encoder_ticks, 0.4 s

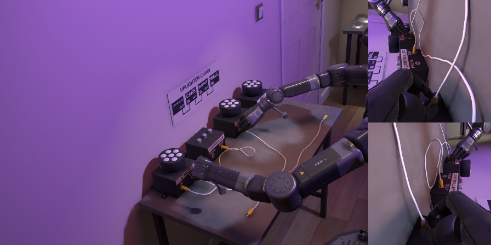R joints 76 33 -83 75 86 -27 -72, 665 -86 42, 69 2 -72, -3 100 0, 1, tips 17 36 124, 16 58 127, 6 45 63, -10 43 56, -22 41 51. L joints 63 47 -55 61 111 -49 -118, 669 318 42, 69 -2 -72, 3 100 0, 0, tips 16 -36 124, 18 -58 126, 7 -45 63, -10 -43 56, -22 -41 51. Torso joints 215. Base. Camera -80 1257 962, 56 -68 -48, -81 -56 -14
2912,2420,1109,2906,3024,1736,1228,1,17,36,124,16,58,127,6,45,63,-10,43,56,-22,41,51,2768,2578,1417,2740,3314,1487,710,0,16,-36,124,18,-58,126,7,-45,63,-10,-43,56,-22,-41,51,215,0,0,2048

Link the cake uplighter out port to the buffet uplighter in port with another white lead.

2910,2408,1119,2874,3048,1733,1192,0,18,60,115,21,31,115,6,45,64,-10,43,56,-22,41,51,2789,2559,1399,2699,3332,1486,687,0,17,-58,115,20,-34,115,6,-45,63,-10,-43,56,-21,-41,52,216,0,0,2048
